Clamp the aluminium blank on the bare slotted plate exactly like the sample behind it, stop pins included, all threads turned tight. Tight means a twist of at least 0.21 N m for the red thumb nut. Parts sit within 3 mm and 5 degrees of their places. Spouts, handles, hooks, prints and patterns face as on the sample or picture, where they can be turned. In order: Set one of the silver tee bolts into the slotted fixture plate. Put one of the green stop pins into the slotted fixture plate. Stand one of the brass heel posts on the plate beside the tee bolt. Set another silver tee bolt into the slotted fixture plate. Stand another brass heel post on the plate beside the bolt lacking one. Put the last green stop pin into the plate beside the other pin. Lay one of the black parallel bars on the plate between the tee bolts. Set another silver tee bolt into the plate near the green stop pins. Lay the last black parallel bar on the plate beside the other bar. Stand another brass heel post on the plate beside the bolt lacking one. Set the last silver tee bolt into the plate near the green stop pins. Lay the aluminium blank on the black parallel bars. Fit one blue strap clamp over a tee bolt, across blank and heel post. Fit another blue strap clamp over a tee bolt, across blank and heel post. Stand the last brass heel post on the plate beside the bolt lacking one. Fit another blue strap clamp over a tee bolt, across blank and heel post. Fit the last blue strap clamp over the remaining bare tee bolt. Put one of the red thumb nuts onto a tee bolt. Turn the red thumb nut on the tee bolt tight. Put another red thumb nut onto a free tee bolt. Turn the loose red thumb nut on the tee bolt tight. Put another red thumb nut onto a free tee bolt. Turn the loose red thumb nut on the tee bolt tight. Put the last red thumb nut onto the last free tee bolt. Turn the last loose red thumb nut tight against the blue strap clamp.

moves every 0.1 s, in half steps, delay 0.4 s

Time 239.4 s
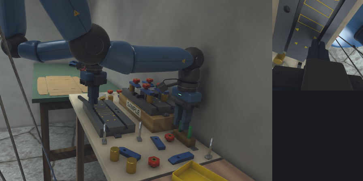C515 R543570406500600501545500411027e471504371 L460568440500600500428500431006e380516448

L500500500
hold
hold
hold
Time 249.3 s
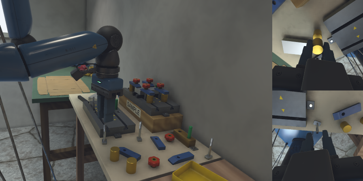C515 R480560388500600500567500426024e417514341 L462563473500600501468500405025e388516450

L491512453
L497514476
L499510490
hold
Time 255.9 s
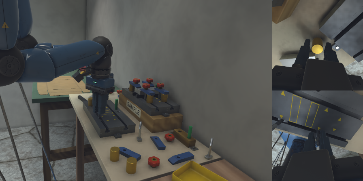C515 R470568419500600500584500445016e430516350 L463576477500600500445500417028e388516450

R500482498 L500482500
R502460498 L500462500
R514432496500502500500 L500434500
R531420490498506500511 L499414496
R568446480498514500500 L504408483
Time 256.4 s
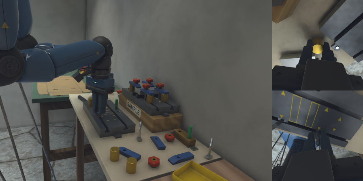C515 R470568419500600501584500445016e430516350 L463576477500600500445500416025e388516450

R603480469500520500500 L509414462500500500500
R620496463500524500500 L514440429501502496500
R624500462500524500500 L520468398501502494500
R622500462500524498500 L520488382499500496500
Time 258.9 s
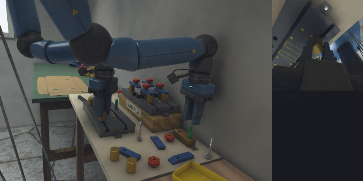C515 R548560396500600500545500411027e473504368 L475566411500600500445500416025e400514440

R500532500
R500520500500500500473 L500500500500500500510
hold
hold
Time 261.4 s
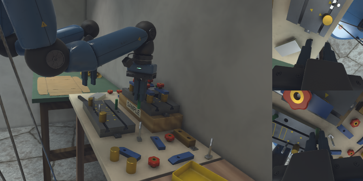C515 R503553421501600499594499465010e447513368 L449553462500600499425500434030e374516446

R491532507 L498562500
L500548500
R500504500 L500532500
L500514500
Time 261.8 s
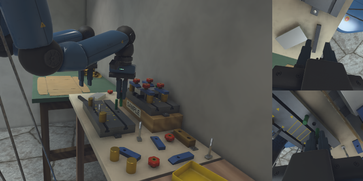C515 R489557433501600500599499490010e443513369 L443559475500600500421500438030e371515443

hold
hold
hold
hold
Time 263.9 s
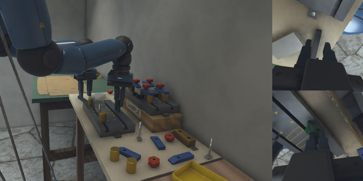C515 R487566435500600500600500494010e442514369 L443572475500600500421500439030e370515442

R500514500
R500518500
R500522500
hold
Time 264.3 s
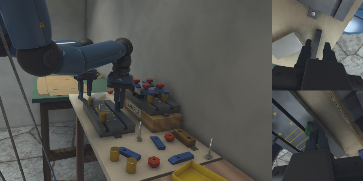C515 R487568435500600500600500494010e442513369 L443572475500600500421500439030e370515442

hold
R500526498
R500528498
R500528498
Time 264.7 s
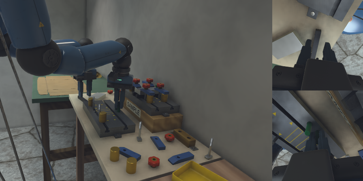C515 R487568435500600500600500494010e443513369 L442572475500600501421500439030e370515442

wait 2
R500514498 L505518503498500500500
R500502498 L505536503
R498500498 L502536502
R498500498498500500510 L500526500500500500470
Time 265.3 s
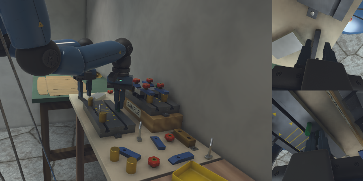C515 R487568435500600501600500494010e443513369 L442572475500600501421500439030e370515442

R498500498500500500508 L498514498
hold
R500500500 L500500500
hold
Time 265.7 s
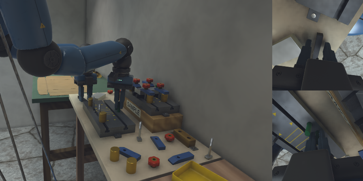C515 R487568435500600500600500494010e442514369 L443578476500600500421499439030e370515442

hold
R500496500 L500496500
R500480500 L500480500
R501460496500502500500 L500460500
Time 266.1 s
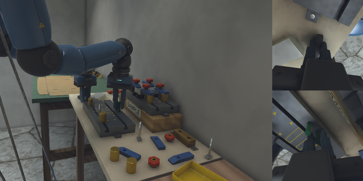C515 R487568435500600500600500494018e442514369 L443579475500600500421500439013e370515442

R509438480500512500500 L502432500
R520428457500524500506 L505410495500496500500
R538454424500542500500 L517408479500478500500
R554486397500558500500 L533418461500458500500
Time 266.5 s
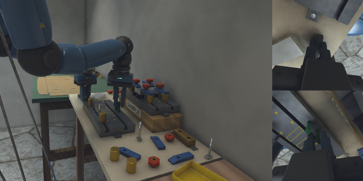C515 R487565435500600500600500494018e442514369 L443577476500600500421500439013e370515442

R559500391500562500500 L552444440500438502500
R556502395498560500500 L564472426500424502500
R547510406498554500500 L570490421500418500500
R540522424498544500500 L570498421500416498500
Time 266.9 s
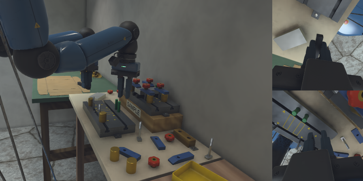C515 R493553423500600501595500470018e442514366 L445558473500600500429500430013e372515443

R527528448498530498500 L569500419500412498500
R512530474500516498500 L571498415498410500500
R505522491 L562512427498424500500
L543536449500448500500
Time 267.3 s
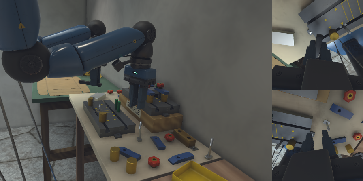C515 R505555402500600501574501433024e441515359 L459553457500600500478500402013e381516448

R500500500 L522556473500470500500
L509564491
L500558498
L498542500
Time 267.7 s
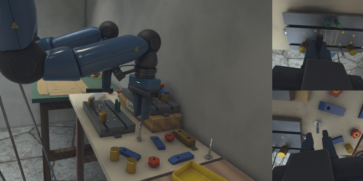C515 R508560396500600501567500425024e439515357 L473555441500600500537500407013e395515447

L500522500
L500508500
hold
hold
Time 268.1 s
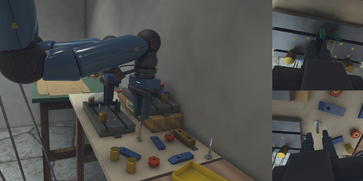C515 R508560396500600500567500426024e439515357 L475567439500600500545500411013e396515446

R498502500
R500514500 L500502500
R502530500498502500500 L500506498
R500542500 L500506498
R500546500 L500504500
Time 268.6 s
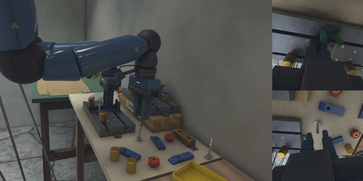C515 R508560396500600500567500426024e439515357 L475570439500600500545500411013e396515446

R500538500
R500526500502500500476 L498500500500498500510
hold
L500500500500500500500
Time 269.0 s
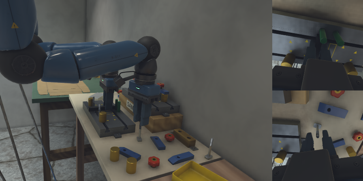C515 R508566397500600500566500425024e439515357 L475571439500600500545500411013e396515446

L500500500
hold
hold
R498498500 L500498500
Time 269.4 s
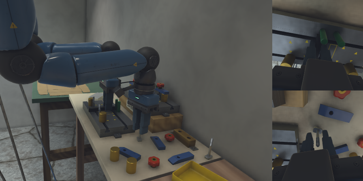C515 R508572397500600500566500425024e439515356 L475572439500600500545500411013e396515446

R492490503500494500500 L498482502
R483480508500488500500 L497468510500494498500
R468478517500476500500 L490468546501476494500
R455484523500466500500 L484476583503458492500
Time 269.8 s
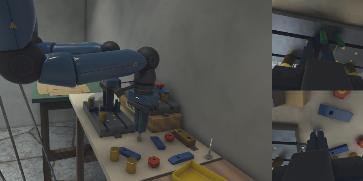C515 R508572396500600500566500425006e439515356 L475572439500600500545500411023e396515446

R460492520500470500500 L479488608503446490500
R474496514500480500500 L478496616502440488500
R489498506 L483500620502438486500
L491500620502436484500
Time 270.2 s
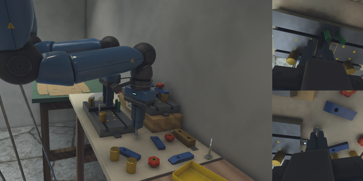C515 R505569398500600500571500430006e437516355 L475567441501600500549499413023e393515447

L511500618499434482500
R500500500 L530500615497434482500
L552500610497436482500
L569500603495438482500
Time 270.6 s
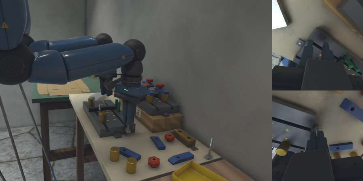C515 R498568401500600500583500445006e434516354 L470565468510599504583493445023e386516449

L577498598493440481500
L576500592493444481500
L566510578494452483500
L551520561494464485500
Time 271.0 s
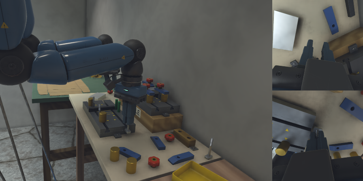C515 R498568401500600500583500445006e434516354 L475565493520597509598481492023e392515453

L529524536497478490500
L512522512
L504514499500498498500
hold
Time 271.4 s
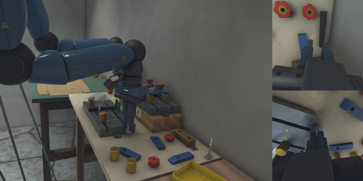C515 R498568401500600500583500445006e434516354 L490566513528595514589469533023e406511463

hold
hold
hold
R498500502500504500500
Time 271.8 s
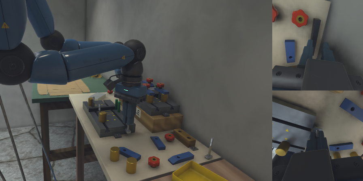C515 R498568401500600500583500445006e434516354 L494570518531594515584466543023e409510466

R499500504500510500500
R497498507500508500500
R497498507
R497498508
R495500509
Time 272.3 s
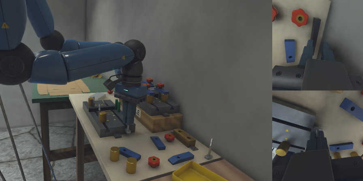C515 R498568402500600500583500444006e434516354 L494571518531594515584466543023e409510466

R495500507
R497500507
hold
hold
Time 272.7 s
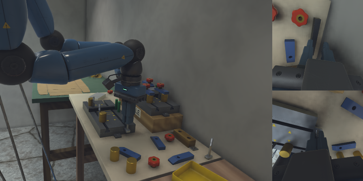C515 R497568403500600500580500441006e434516354 L494571518531594515584466543023e409510466

hold
R493498511
R486500526
R476500548
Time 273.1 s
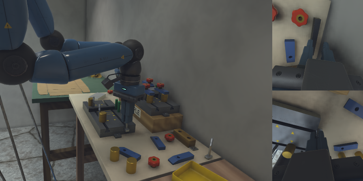C515 R496568404500600500581500441006e434516354 L494571518531594515584466543023e409510466

R467500565 L500502502
R464500574 L500518502
R467500569 L500532502
R475500550 L500534500
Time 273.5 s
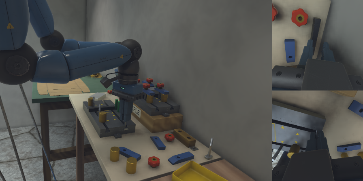C515 R494568408500600500580500441006e435516355 L494571518531594515584466543023e409510466

R484500531500502502510 L500526500500500500477
R492500513 L500514498
hold
hold
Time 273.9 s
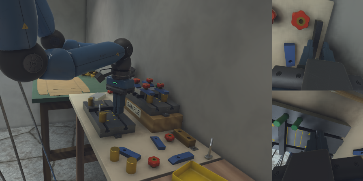C515 R487568424500600500581499441006e437515360 L494575519531594515584466543023e410509466

hold
hold
R502498502 L498502500
R502480502 L500488500
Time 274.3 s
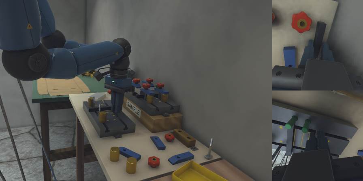C515 R485568426500600500580500440015e438515362 L494578518531594515584466543016e410509466

R502458498 L500466500
R501432482 L500434500
R500418460500498500526 L497412494502502500500
R505446421500496500500 L495404477501512504500
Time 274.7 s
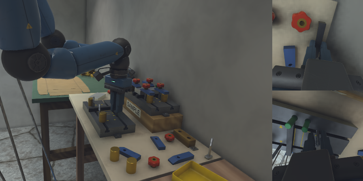C515 R485567426500600500580500440016e438515362 L494577518531594515584466543013e410509466

R508482384 L489412453501524506500
R509500367500498500500 L483440420501538508500
R509502365500496500500 L475468393499552510500
R509500367498496498500 L471486381497560510500
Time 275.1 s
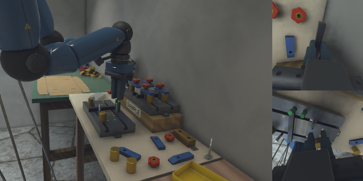C515 R486553420500600500581500441016e438515361 L494563517530594515585466541013e409510465

R508504372498496498500 L470496377497562508500
R508520386 L470500375497562507500
R507538406498498500500 L470500375497564505500
R504558441 L470500373494564501500
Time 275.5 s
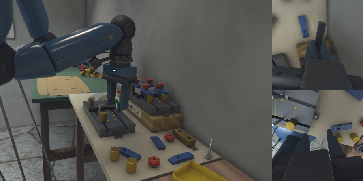C515 R488552395500600501582501443042e427516349 L491552502528596508594471517013e405512460

R501568476 L470500373494564499500
R499556494 L470500373493564497500
R500536498 L470498375493562495500
R500518500 L470498375491562493500
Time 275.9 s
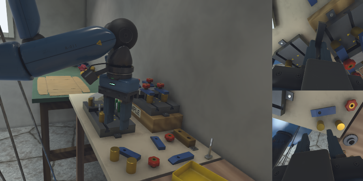C515 R490556371500600501583501445042e416515347 L484551475523597494593476472013e397514453

L471502383491558493500
L478524416493542493500
L487548451495526495500
L495560477
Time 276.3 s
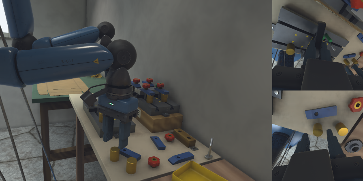C515 R491568368500600500583500445042e414514347 L477551444519596478565471430013e390516449

L497560494
L498548500
L498530500
L500514500
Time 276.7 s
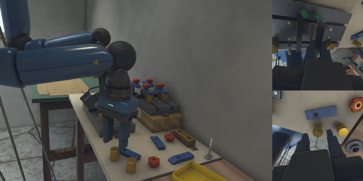C515 R491569368500600500583500445042e414514347 L474559428515594470542466416013e386516447

hold
L500498500
hold
hold
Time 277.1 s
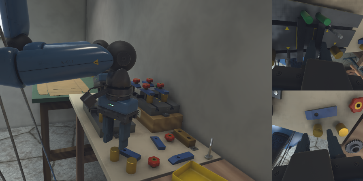C515 R491569368500600500583500445042e414514347 L473568427515594469542466416013e384516447

L500498500507502503500
L500500500515502508500
L500500500522500511500
L498500500524500511500
L500500500522500511500
L500502500518500510500
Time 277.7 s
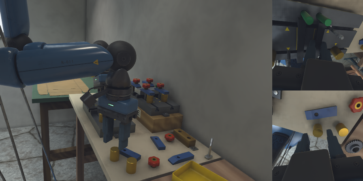C515 R491569368500600500583500445042e414514347 L473568427514595471542468415013e385516447

L500504500511500505500
L498504500504500501500
L498502500
hold
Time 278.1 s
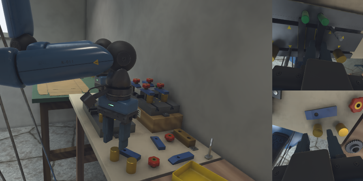C515 R491569368500600500583500445042e414514347 L473569428506599488544486411013e391515446

hold
R500510498
R500520498
R500526500
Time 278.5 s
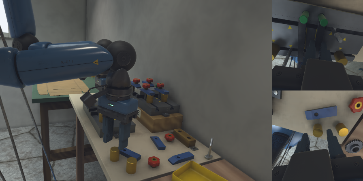C515 R491569368500600500583500445042e414514347 L473570428504600493544492411013e393515446

R500530500
R500526500
R500514500500498500460 L500502500500500500510
R500506500500498500460
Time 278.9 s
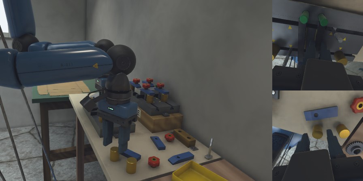C515 R491572368500600500583500445042e413514347 L473570428504600493544492411013e392515446

R500502500500500500460
hold
R500498500500500500469
hold
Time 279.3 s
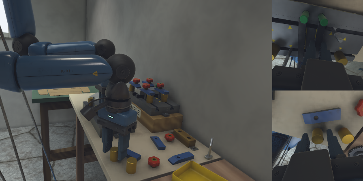C515 R491576368500600500584500445042e414514347 L473570428504600493544492411013e392515446

R500496502 L500496500
R498480502 L500482500
R499460510 L499464504
R499444538500494500500 L490444526
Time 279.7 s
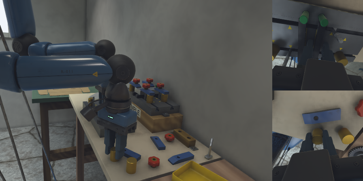C515 R491576368500600500584500445025e414514347 L473570428504600493544492411023e392515446

R500438571500488500500 L479434553502500502500
R500458599500486500500 L469454583
R499484619500482500500 L462482604502500502500
R498496628500480500500 L457496613505500503500
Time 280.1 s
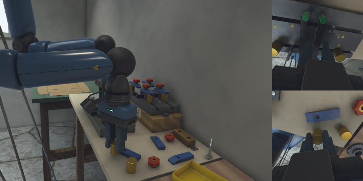C515 R490571370500600500584500446025e414514347 L473565429504600493544492411023e393515446

R498500628500482500500 L456500615
R498504613502484502500 L456502615505500503500
R497506593502486502500 L456500613507500503500
R499510563502490500500 L456500613
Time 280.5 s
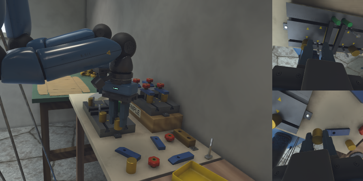C515 R490564392500600499590499457025e423516347 L466556448503600494544494411023e387516448

R501514534 L457502611504500501500
R500510512500498500500 L463502596504500501500
L471500579504500501500
L478500556504500501500
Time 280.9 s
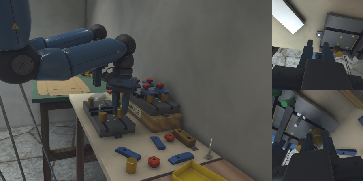C515 R489565415500600500594500467025e435516356 L456556473501600497544497410023e382516448

L487500534504500501500
R500498500 L494500517
hold
hold
